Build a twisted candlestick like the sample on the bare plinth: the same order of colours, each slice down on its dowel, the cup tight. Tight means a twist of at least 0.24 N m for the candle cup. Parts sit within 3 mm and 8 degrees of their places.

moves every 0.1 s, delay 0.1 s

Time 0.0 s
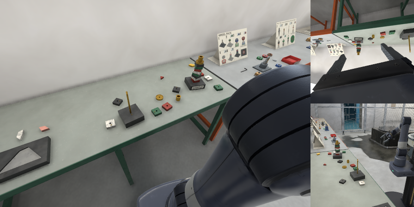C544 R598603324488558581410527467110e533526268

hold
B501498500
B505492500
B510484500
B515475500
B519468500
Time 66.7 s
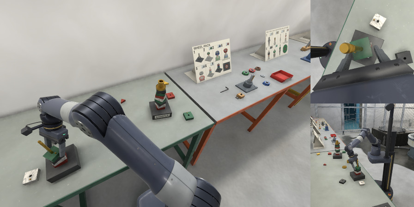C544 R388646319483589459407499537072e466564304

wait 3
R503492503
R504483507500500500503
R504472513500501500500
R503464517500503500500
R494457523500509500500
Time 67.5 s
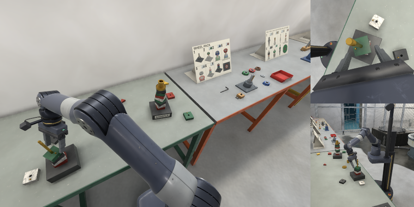C544 R389638323482589459407499538075e469562305

R484456525500516500500
R474465521501523499500
R468475516502528499500
R467486509502531498500
R469493502502532498500
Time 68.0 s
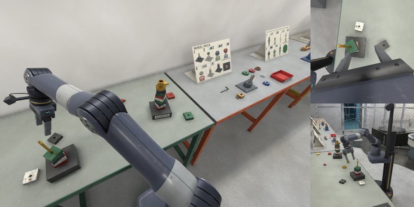C544 R378620334472590468425500566075e467566307

R472499497502532498500
R474503492502533498500
R478507488501533498500
R481509484501533498500
R484512481501532499500
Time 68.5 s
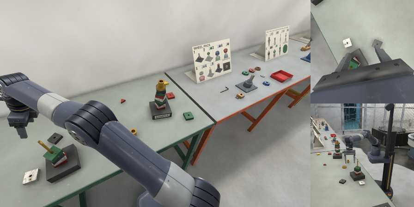C544 R362622331464593493482500598075e460569298

R486514478500532501500
R490517475500532502500
R494518473501532503500
R496521470502532503500
R499523469502531504500
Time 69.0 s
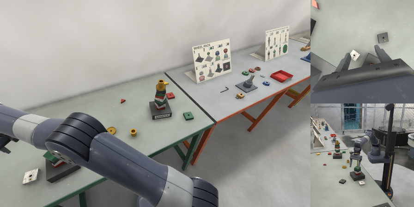C544 R356630320464592514536500593075e458567288

R502526467502529503500
R505527466502529503500
R507532465502529502500
R510536467501527502500
R509538474501522501500
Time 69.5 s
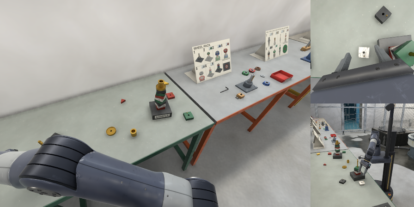C544 R357647301476590537583499556075e452571272

R508536482501517500500
R505529492500510500500
R501517500500504501500
R501508503
hold
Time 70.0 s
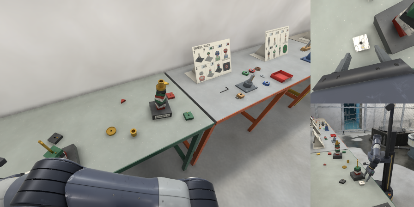C544 R359662295483589542593500537075e448579268

R501499500
hold
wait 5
R500505503
R498511506
R497517509
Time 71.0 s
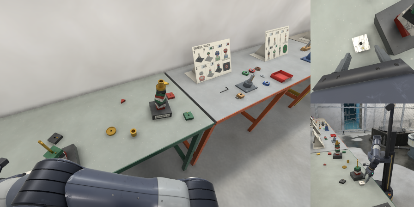C544 R359665296483589542593500537075e447581269

R497518509
R498515507
R499511505500500500460
R500506503500500500460
R501503502500500500460
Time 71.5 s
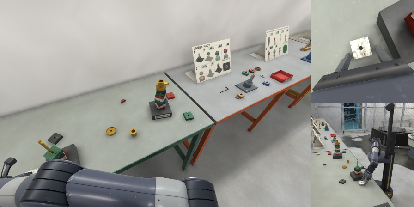C544 R357672300484589542593499537075e445587271

hold
hold
hold
R501499500500500500460
R501499500500500500460
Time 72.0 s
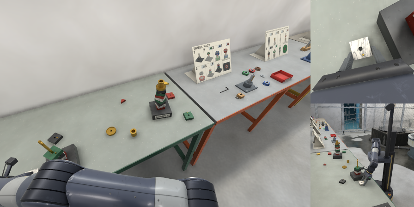C544 R357673300484589542593499537054e445587271

R501499500500500500490
R501499500500500500490
R501499500500500500490
hold
R501498500
R501492500
R499483501500499500500
R494471506499495500500
R489461512499490500500
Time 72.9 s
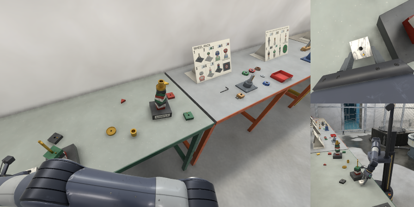C544 R356666301483589541592499540054e446585272

R490453517497485499500
R493450519496480498500
R501449520496478497500
R509450518496477497500
R518452515498477498500
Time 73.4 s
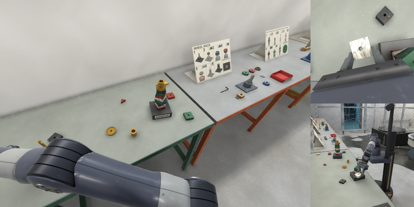C544 R353643309474592529574500567054e450576278

R525453514500477499500
R532456512501478502500
R538459510502479504500
R543462507502480504500
R545465504502482504500
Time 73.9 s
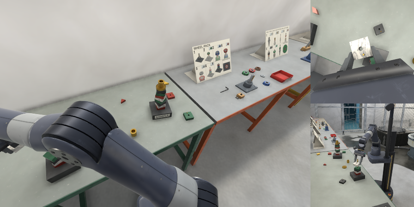C544 R369620316462591517541500591054e469552284

R543473502501485503500
R539480501501488502500
R529489500501491500500
R518496500500495500500
R509499500
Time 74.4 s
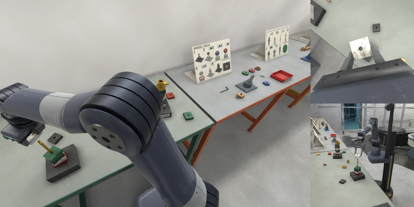C544 R389609317455589508518500598054e491536282

hold
hold
hold
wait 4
R501503500499500502500
R501508500498500503500
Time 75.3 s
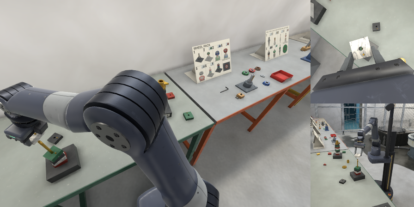C544 R389610317455589507518501598054e492536282

R501513500499500503500
R502516500
R502515500
R502513500
R502511500
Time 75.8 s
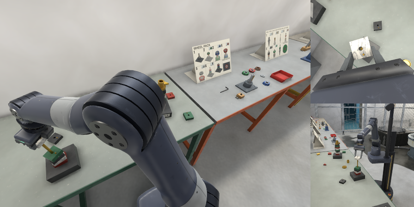C544 R389618317452588507518502598054e491536283

R502510500499500500500
R501509500
R502508500
hold
R502500500
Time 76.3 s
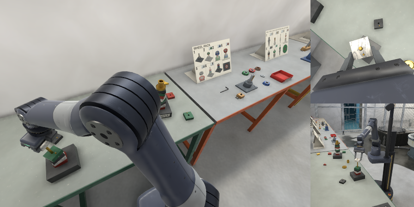C544 R389623317452588506518503598054e489537284

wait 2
R501506500502500498500
R500515499503500496500
R500527499
R501534500
R502531500
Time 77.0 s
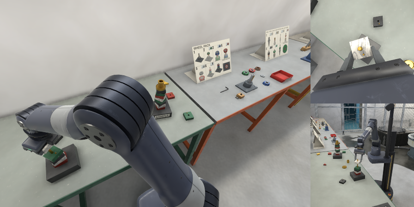C544 R389629317456589508518500598054e486539285

R501522500
R501514499
R501509500
R502504500
hold
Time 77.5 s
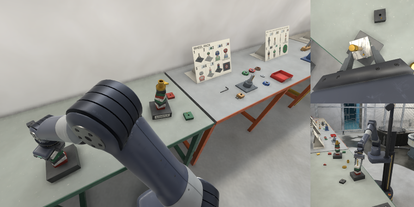C544 R389641317456589508518500598054e481543286

hold
R501500500500500500518
hold
hold
hold
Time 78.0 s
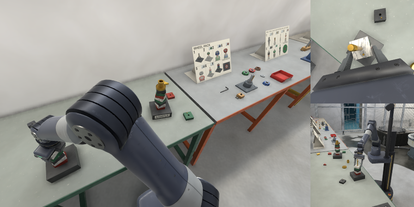C544 R389642317455589508518500598072e481543286

hold
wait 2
R504492499
R509485498500500500503
R516476499
R524470503500501500500
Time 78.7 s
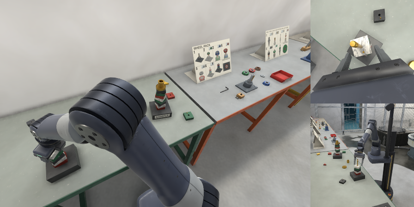C544 R391638317455589508518500598075e483541286

R536471511500503500500
R546478519500504499500
R551485524500505499500
R553491526500505499500
R553496527500506499500
